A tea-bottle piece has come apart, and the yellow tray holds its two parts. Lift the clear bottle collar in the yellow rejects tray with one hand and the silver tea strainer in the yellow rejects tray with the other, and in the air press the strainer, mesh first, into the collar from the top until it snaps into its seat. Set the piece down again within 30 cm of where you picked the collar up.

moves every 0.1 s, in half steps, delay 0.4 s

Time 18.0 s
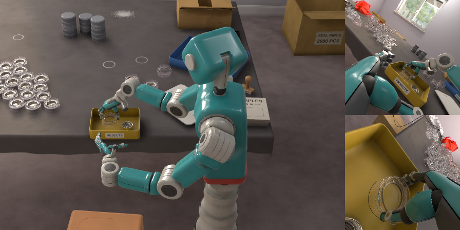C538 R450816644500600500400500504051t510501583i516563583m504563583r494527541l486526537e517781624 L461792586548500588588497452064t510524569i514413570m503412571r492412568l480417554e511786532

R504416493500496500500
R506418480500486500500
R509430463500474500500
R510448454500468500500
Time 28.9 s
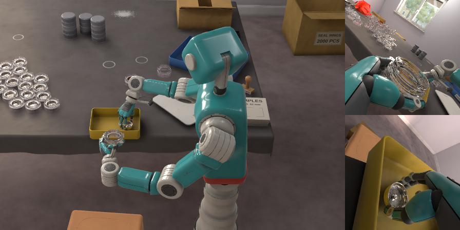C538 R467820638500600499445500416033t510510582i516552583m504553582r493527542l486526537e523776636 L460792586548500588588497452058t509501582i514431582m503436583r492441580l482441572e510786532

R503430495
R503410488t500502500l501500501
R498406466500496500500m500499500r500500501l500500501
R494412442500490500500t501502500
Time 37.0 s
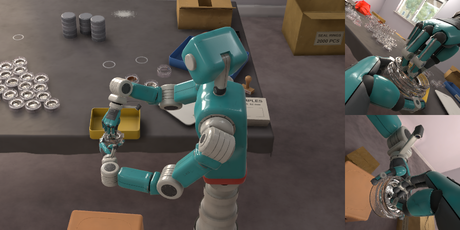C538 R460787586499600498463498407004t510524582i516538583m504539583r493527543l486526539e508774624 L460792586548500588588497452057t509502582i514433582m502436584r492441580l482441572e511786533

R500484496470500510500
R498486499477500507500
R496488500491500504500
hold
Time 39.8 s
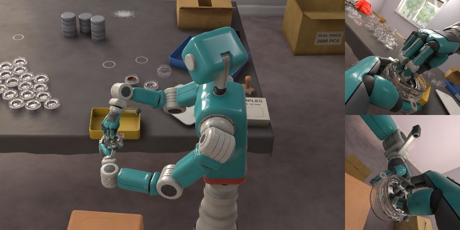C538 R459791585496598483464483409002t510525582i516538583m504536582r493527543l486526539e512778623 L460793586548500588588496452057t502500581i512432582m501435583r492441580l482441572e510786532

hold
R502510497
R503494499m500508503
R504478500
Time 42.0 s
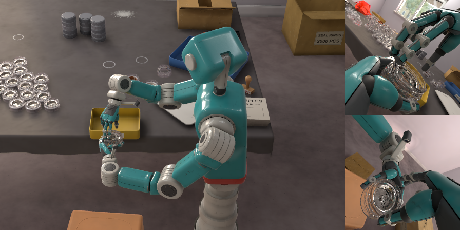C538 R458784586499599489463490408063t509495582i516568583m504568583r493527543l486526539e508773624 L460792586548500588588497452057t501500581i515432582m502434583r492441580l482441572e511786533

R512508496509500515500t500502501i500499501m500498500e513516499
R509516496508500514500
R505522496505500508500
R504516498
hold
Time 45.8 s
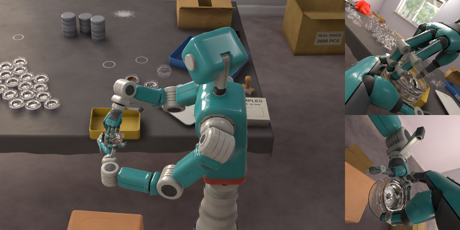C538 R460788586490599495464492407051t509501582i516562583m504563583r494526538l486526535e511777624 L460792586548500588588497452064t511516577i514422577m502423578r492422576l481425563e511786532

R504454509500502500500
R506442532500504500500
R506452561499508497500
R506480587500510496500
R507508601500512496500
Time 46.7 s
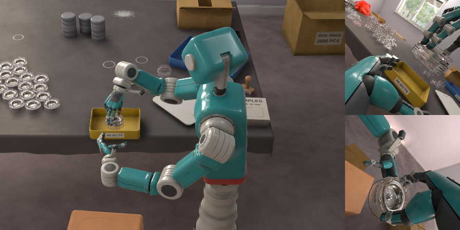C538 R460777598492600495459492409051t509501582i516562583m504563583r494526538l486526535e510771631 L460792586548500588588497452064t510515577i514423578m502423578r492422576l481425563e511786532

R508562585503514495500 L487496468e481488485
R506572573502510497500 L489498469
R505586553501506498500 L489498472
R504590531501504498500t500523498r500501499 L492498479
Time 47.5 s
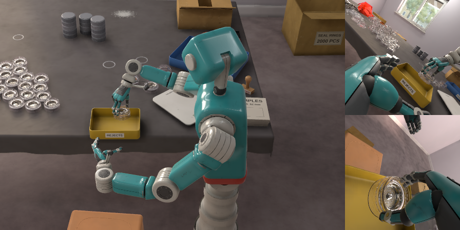C538 R462802636497600496443495418051t511501582i516562583m504562583r494527538l486527534e522772639 L457792579548500588588497452064t510515577i514423578m502423578r492422576l481425563e507784527

R503506499 L504498500
hold
hold
R502500497
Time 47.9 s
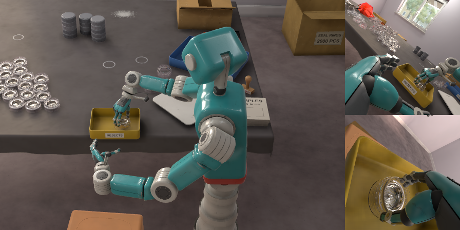C538 R462816638498600497442496419051t510501582i516562583m504562583r494528537l486527534e519774636 L456792577548500588588497452064t510515577i514423578m502423578r492422576l481425563e506784526

Rt500512500i499494501m500494500
Rt499500500i500501500m500500501
Rt500498500i500502500m500502500
Rt500496500i500504500m500504500
Rt500494500i500505500m500506500r500500501l500500501
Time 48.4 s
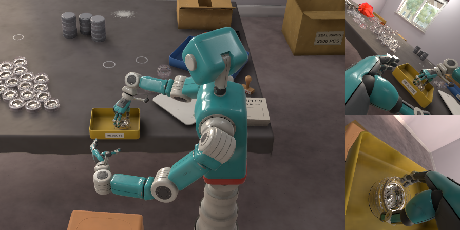C538 R462816639498600497442496419051t510501582i516562583m504562583r494528537l486527534e519774636 L456792578548500588588497452064t510515577i514423578m502423578r492422576l481425563e506784527

Rt500494499m500504500r500498502l501498502
Rt500495499i500501500r500499504l500499503
Rt500499499r500499502
R505486496t500501500m500499499r500500502l500500501
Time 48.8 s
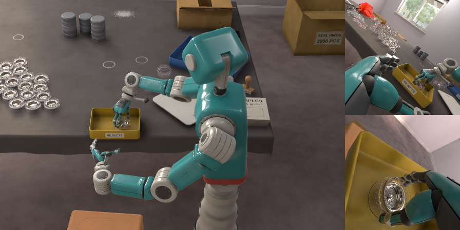C538 R462816639498600497442496419056t510499582i516565583m504565583r494528537l486527534e519774636 L456792578548500588588497452064t510515577i514423578m502422578r492422576l481425563e506784527

R505470496r500500503l501500503
R504448498
R504426498r500500501l500500502
R504424498r500500501
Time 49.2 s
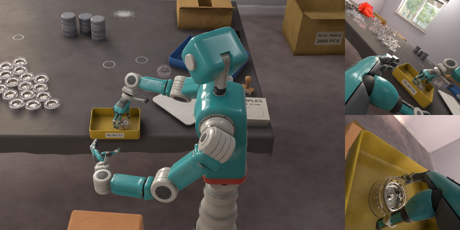C538 R462817639498600497442496419063t510493581i516569582m504569583r494527540l486526536e519774636 L456792578548500588588497452064t510515577i514423578m502423578r492422576l481425563e506784527

R504438498
R502462497
R502484497
hold
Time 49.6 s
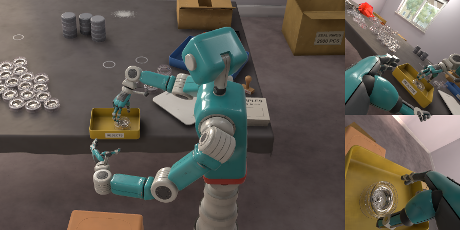C538 R462807639498600497442496419063t510494582i516568583m504568582r494527543l486526539e521772638 L456792578548500588588497452064t510515577i514423578m502423578r492422576l481425563e506784527

R504498498
hold
hold
hold
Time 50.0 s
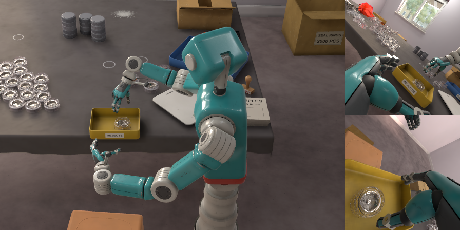C538 R462798639498600497442496419063t510494582i516568583m504568582r494527543l486526539e521770640 L456792578548500588588497452064t510515577i514423578m502423578r492422576l481425563e506784527

hold
hold
hold
hold
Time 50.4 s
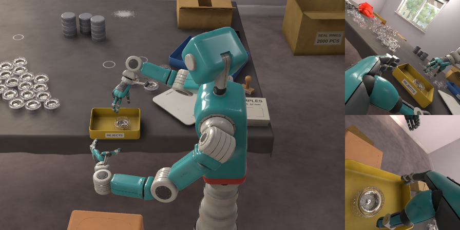C538 R462798639498600497442496419063t510494582i516568583m504568582r494527543l486526539e521770640 L456792578548500588588497452064t510515577i514423578m502423578r492422576l481425563e506784527

hold
hold
hold
hold
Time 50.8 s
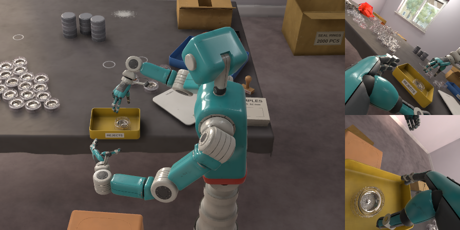C538 R462798639498600497442496419063t510494582i516568583m504568582r494527543l486526539e521770640 L456792578548500588588497452064t510515577i514423578m502423578r492422576l481425563e506784527

done
